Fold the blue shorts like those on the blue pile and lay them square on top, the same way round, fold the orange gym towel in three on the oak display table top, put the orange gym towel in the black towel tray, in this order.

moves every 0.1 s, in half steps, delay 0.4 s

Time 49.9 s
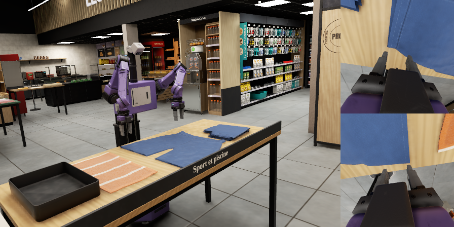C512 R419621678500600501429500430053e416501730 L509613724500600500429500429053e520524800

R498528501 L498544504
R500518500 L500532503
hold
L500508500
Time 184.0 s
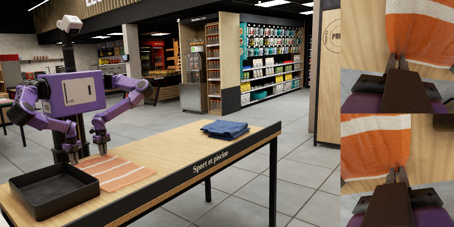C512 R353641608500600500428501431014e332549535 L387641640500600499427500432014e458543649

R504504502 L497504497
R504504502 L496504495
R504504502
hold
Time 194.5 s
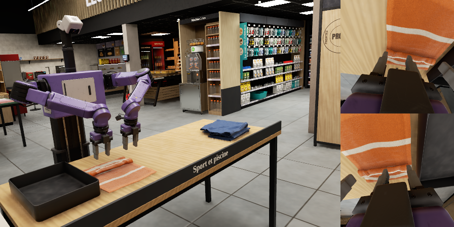C512 R409611552487598513428500431051e338526535 L439611581487598513427500431051e460525650

R462528538492500493500 L459528533492500493500e506500511
R462530538492500493503 L461530531491500492504
R463532537491500492500 L461532531491500492500
R463534537491500492500 L462534533491500492500
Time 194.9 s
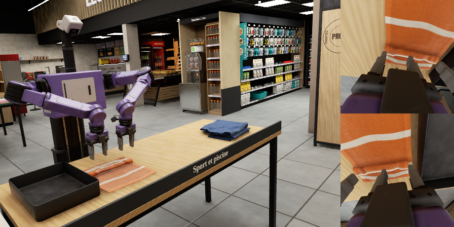C512 R403614558491599509428500431059e334526533 L433614586491599509427500431058e462523653

R463536534494500492500 L462536533492500493500
R465536533494500492500e490518498 L464538532492500493500
R467540532 L465540530
R468544531 L467544529
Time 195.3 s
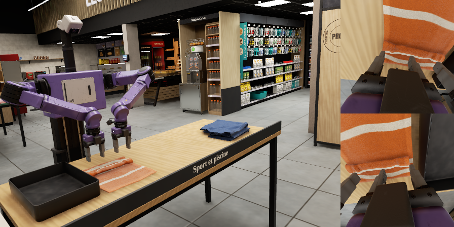C512 R397618564495600505427500431066e331526532 L427619591496600504428500431066e462523654

R470546527 L472544525e497524490
R475544523e503526500 L476544522e496526488
R481538518 L483536517e498526494
R487528513 L487528513
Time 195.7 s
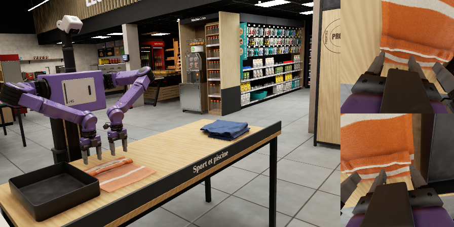C512 R392624570500600501428500431066e329528531 L421625596500600500428500431066e462524653

R492516506 L492516506
hold
hold
hold
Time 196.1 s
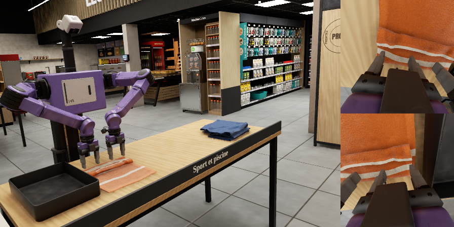C512 R387631574500600500428500431066e329532532 L417631599500600500428500431066e461527651

hold
R500502500 L501502502
R500506500 L501506502
R500512500 L501512502
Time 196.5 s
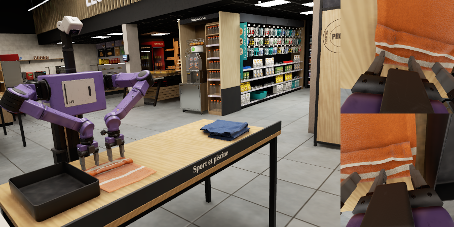C512 R386633574500600501427500431066e329534532 L416633600500600500428500431066e461529651

R500518500498500501500 L501518502
R500522500 L500520500
R500522500 L500522500
R500518500 L500518500
R500514497 L500514500502500499500
R505510493 L505510496
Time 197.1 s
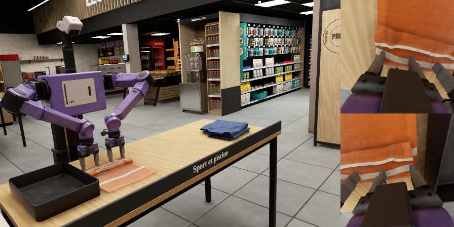C512 R386635574500600500428500431066e330535532 L416635600500600500428500431066e461530651

R510506490 L508506491
R514504486 L514502486
R516500485 L516500482
R516500482 L518500481
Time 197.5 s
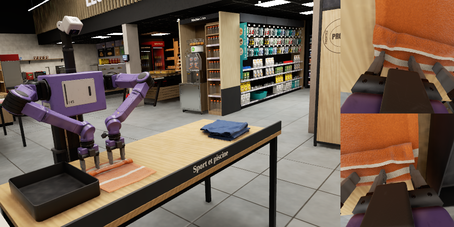C512 R386638574500600500427500431066e331536532 L416638600500600500428500431066e460532650

R516498482e500504500 L516500482e501506504
R516498482 L516498482e501506502
R516498482e497506500 L517498483e503506503
R519498482e503502500 L519498482e500504503
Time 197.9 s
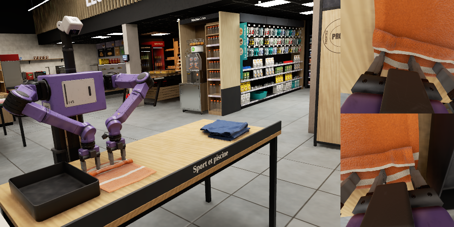C512 R388639572499600500428500431066e332536532 L418639599500600501428500431066e460532649

R519498482 L519498482
R518500481 L516500482
R516498482 L516498482
R516498482 L516498482
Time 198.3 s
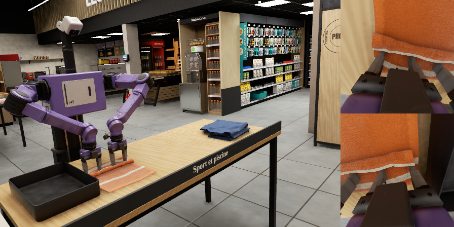C512 R391639569500600500427500431066e332537532 L420639596500600500428500431066e460533649

R516498482 L518498481
R518498481 L516498482
R518498481499502498500 L518500481
R518500481 L518500481
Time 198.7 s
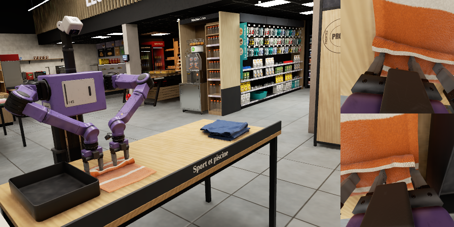C512 R394638566499600500428500431066e333537533 L423639593500600501428500431066e460534649

R518500481 L518500481
R519500482500500500500 L516498482
R519498482 L516498482e499512498
R519498482 L518500481e499512498
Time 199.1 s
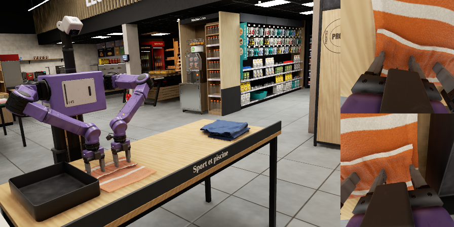C512 R396638564500600500427500431066e334537533 L426638590500600500428500431066e459534649

R518498481 L519500482
R518500481 L519500479
R518498481 L518498481
R518496481 L518494481
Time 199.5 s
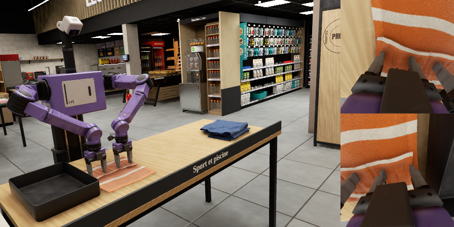C512 R399638561500600500427500432066e335537533 L429638587500600500428500431066e459534648

R518492481 L518490481
R519484479 L521484481
R519476479e500494500 L519478479
R521470478e500492500 L521470478
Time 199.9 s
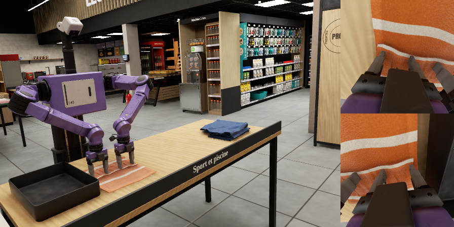C512 R402638558500600500427500432066e336537534 L432638584500600500428500431066e459536647

R522466477e500490500 L521464475e500488500
R523460474e503486500 L523460474e500488500
R526456474e503482500 L526456474e501488502
R524454476e503482500 L524456476
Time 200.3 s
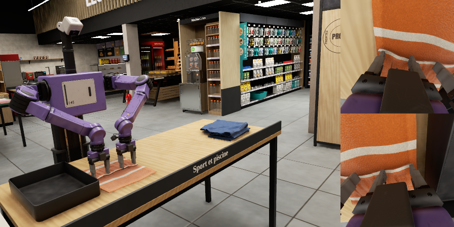C512 R405636554500600500427499432066e337537534 L435636581500600501428500431066e458535647

R521458478 L521458478
R516464485 L516466485
R511474488 L511474488
R507484492 L507484492
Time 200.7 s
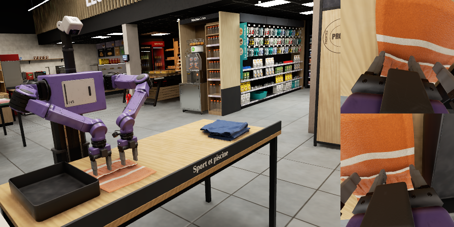C512 R409630550500600500427500431066e337535534 L438630577500600500428500431066e458533646

hold
hold
R500500500
hold
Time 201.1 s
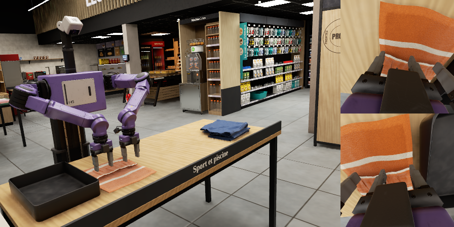C512 R412624548500600500427500431066e338532534 L441624574500600500428500431066e458531646

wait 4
R498500501
hold
hold
R500500500
hold
hold
R502500499500496500500 L503498500500504500500
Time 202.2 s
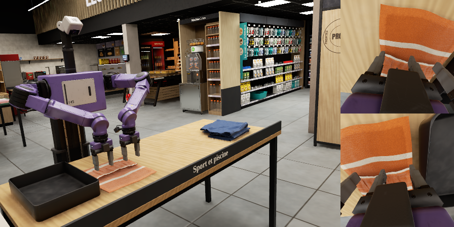C512 R412623547500600500427500432066e338532534 L442623573500600500428500431066e458531646

R502500496500492500497 L506498498500508500497
R505500493500486500500 L509500495500514500500
R505500491500480500497 L512500496500520500497
R509500485500472500500 L516502495500528500500
R509502483500464500497 L519502492500536500496
R512502480500460500500e501518502 L522502492499540498500e504520505
R512504480500458500496 L524502491499542498497
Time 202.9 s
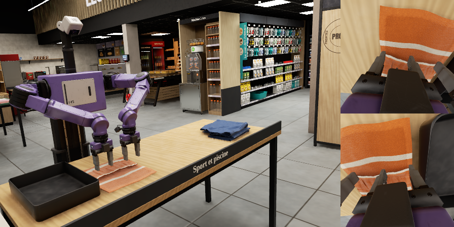C512 R412623547500600500429500429063e338532534 L442623573500600500425500434063e458531646

R511504478500456500500 L522504492500544500500
R511506478500456500497 L524504491500544500497
R511506478500456500500 L522506492500544500500
R511506478500456500497 L521506491500544500496
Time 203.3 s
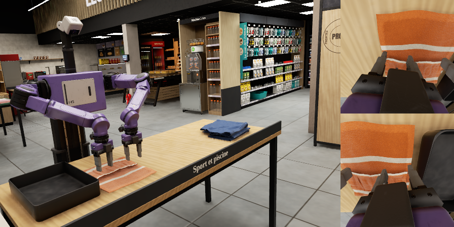C512 R414624544500600500443500418057e338533534 L445624572500600500415500448056e458533646

R512506480500456500500 L521508491500544500500
R512508480500456500496e507520505 L521508491500544500497
R512508483500456500500e504522505 L521508491500544500500e497522500
R511510481499456498497 L522508492500544500497
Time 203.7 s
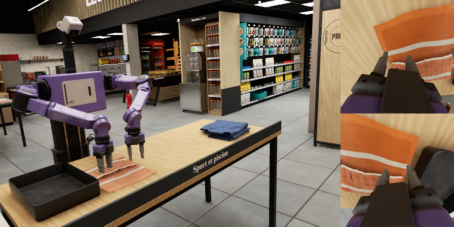C512 R416624541500600500464500407050e339536535 L449624570500600500405500469050e458535647

R511510481499456498500 L522510492499544498500
R509510480500456500497 L521510494499542498496
R511510481500456500500 L519510492499542498500
R509510483500456500500 L519510492500544500500
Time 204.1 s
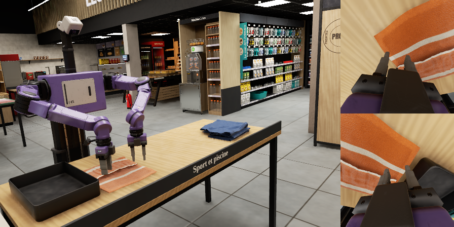C512 R418626538499600500488500401043e340538536 L452625569500600500400500493043e458538646

R509512483500458500500 L518512491500544500500
R509512483500458500500 L517512492500542500500e492522493
R509516483500460500500 L518514493500540500500
R509518483500460500500e508524509 L518518493500538500500
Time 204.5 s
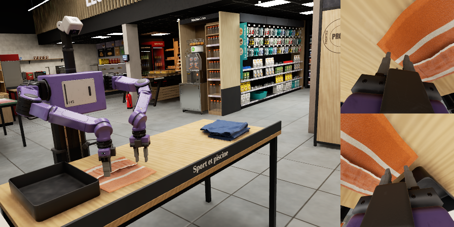C512 R419627534500600500512500401037e341541536 L455627568501600500401501517036e457541646

R510520484499462498500 L518522493500538500500
R510524484499464498500 L518526493500538500500
R507528484500464500500 L517526492500536500500
R507528484500466500500 L515526493499534498500
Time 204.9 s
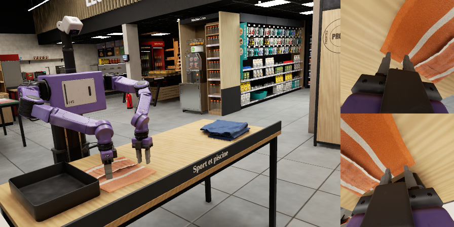C512 R421629532500600500535500406037e343543538 L458629567500600500408500540036e456544645

R506526488500468500500 L513526494499530498500
R505522491499474498500 L512522496499526498500
R504518492499480498500 L509518498500520500500
R503512495500486500500 L506512498500514500500
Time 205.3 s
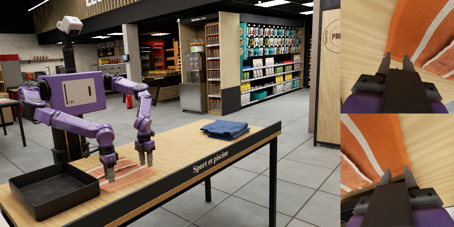C512 R422633529500600500554500416037e345547539 L461633565500600500419500558036e454547643

R502506496500492500500
L502502499500504500500
hold
hold
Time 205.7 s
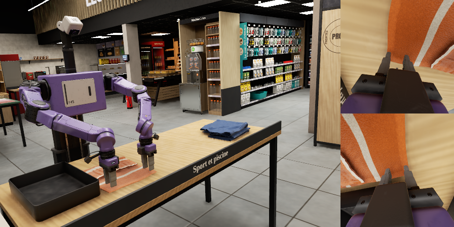C512 R423637527500600500566500425037e347550541 L463636565500600500429500570036e451550642

hold
R500500500
R500502500 L500504500
R500504500 L500506500
R500508500 L500508500
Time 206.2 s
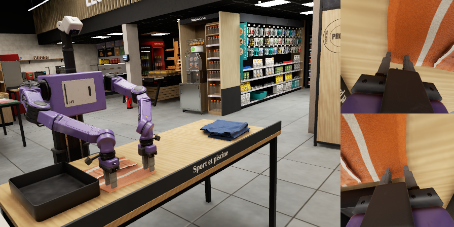C512 R423638527500600500569500427037e347550542 L464637564500600500431500572036e451551641

R500508500 L500508500
R498508501 L498508501
R500508503 L498508501
R498508501 L500508500
R500508500 L500508500
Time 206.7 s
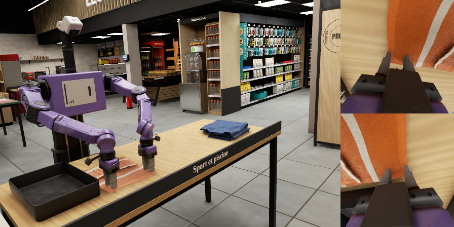C512 R423638527500600500569500427037e347550542 L464638564500600500431500572036e450551641

R500508500 L500508500
R500508500 L500508500
R500508500 L500506500
R500508500500500500497 L500508500
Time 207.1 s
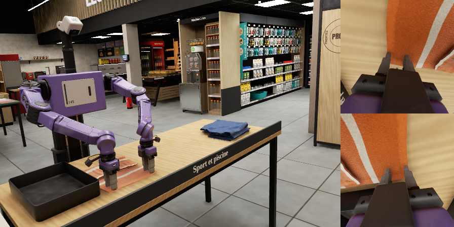C512 R423640527500600500569500427037e348551542 L464639564500600500431500572036e450552641

R500510500
hold
R500508500
R500506500
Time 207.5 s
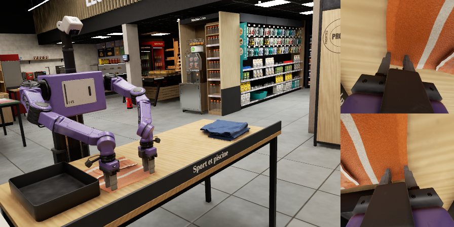C512 R423641527500600500569500427037e348552543 L464640564500600500431500572036e449552640

hold
hold
R500508500
L500508500
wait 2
R500508500500500500497 L500506500500500500494
R498508501 L498506501
R497508503500500500495 L498508501500500500495
R497508503 L497508503
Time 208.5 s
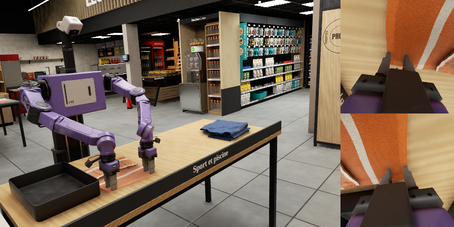C512 R423641527500600500569500427034e348552543 L464641564500600500431501572036e449553640

R495506504501500502495 L497506503500500500495
R497508505 L497506505
R497508505501500502496 L497508505501500502496
R495506507 L495506507
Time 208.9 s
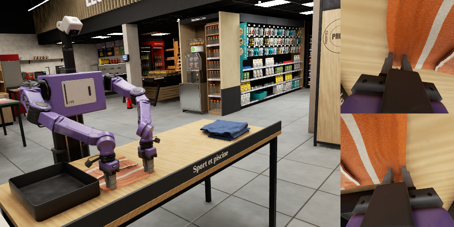C512 R423641527500600499569499427027e348552543 L463641565501600499431501572026e449552640

R494506505500500500495 L495508507501500502496
R494508505
R495508504500500500496 L497506505500500500496
R494506505 L495506507
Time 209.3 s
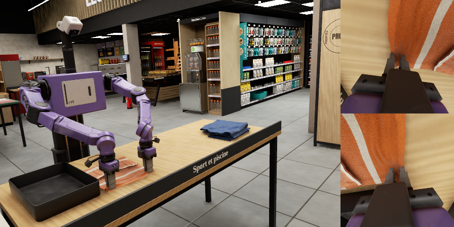C512 R423641528500600500569500427018e348551542 L463641565501600499431501572017e450552641

R494506505501500502497 L495508507500500500497
R494508505 L495508507
R494508505 L495508507
R494508505 L495508507
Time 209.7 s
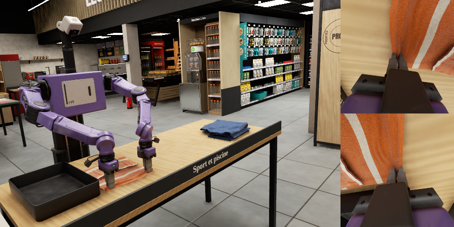C512 R422641528500600499569499427009e347551542 L462641566500600499431501573009e451552642

R494506505 L495506507
L497508505501500502490
R497508503
hold
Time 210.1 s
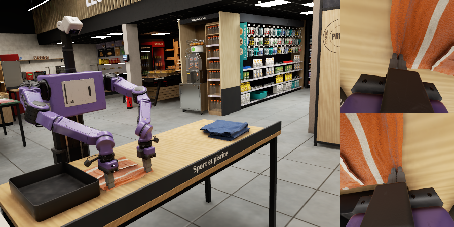C512 R421641529500600500569500427005e346551541 L461641566501600499431501573005e452551643

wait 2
R497504503 L500502503
R497498503 L498496504
R495490504500498500500 L497488505
R494480502499500498500 L497478505499500498500
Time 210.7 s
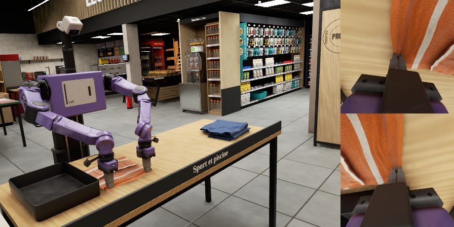C512 R421641529500600500569500427005e346550541 L461641567500600499431501573004e452551643

R494468505497500497500 L494468505
R492460506497500497500 L493460508497500497500
R490456510496498495500 L490456510497500497500
R487454513495500497500 L488454514496500495500
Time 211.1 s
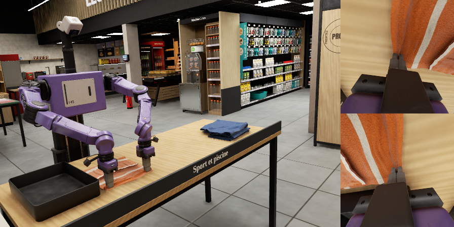C512 R421640530500600500569500428005e345550540 L461640567500600499431501573004e453550644

R484454518493500495500e465470479 L485454517495500494500e528466532
R481454521492500493500 L481454521494500492500
R478456523491500492500 L478456523491500492500
R474458526491500492500 L474458526491500492500
